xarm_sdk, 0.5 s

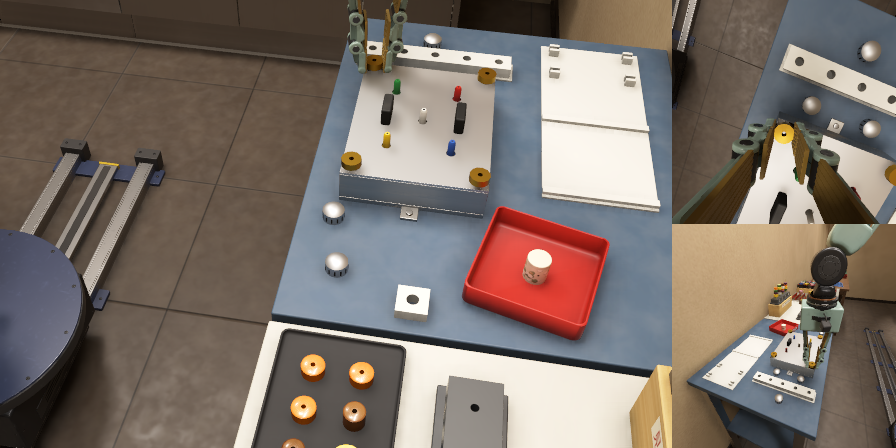R 817 176 77, 0 0 -100, 97 23 0, 25. Camera 916 -806 782, -10 66 -74, 99 17 1
arm.set_servo_cartesian([816.6, 175.5, 76.8, -179.9, 0.2, 103.4])
arm.set_gripper_position(119)

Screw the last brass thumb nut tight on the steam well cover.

arm.set_servo_cartesian([816.3, 175.5, 76.7, -180.1, 0.0, 56.6])
arm.set_gripper_position(67)
